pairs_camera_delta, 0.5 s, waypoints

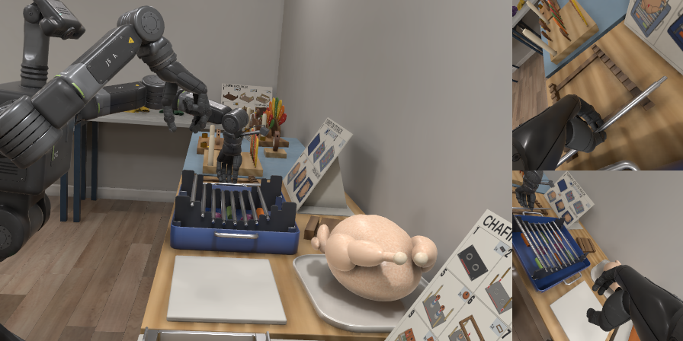R -153 -95 1163, -8 97 21, 87 -4 49, 32, tips 15 23 124, 23 71 125, 7 70 126, -10 40 66, -21 39 60. L -76 43 1861, -2 99 -11, 19 -10 -98, 7, tips 15 -36 125, 21 -58 126, 4 -57 126, -13 -56 122, -28 -53 109. Base. Camera 1349, 8 -97 -21

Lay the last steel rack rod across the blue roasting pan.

R: position x=+0 y=+0 z=-1 rotation rx=-0.2 ry=+0.1 rz=+0.0 grip=-1 thumb thumb_x=+0 thumb_y=+1 thumb_z=+0 index index_x=+1 index_y=+0 index_z=+0 middle middle_x=+0 middle_y=-1 middle_z=+0 little little_x=+0 little_y=+0 little_z=+0 | L: position x=+16 y=-61 z=-44 rotation rx=+2.2 ry=+11.1 rz=+0.0 grip=-7 thumb thumb_x=+1 thumb_y=-15 thumb_z=-5 index index_x=+0 index_y=+8 index_z=-3 middle middle_x=+0 middle_y=+4 middle_z=-2 ring ring_x=+0 ring_y=+2 ring_z=+0 little little_x=+0 little_y=+0 little_z=+0 | base forward=-1 left=+0 turn_left=+0.0
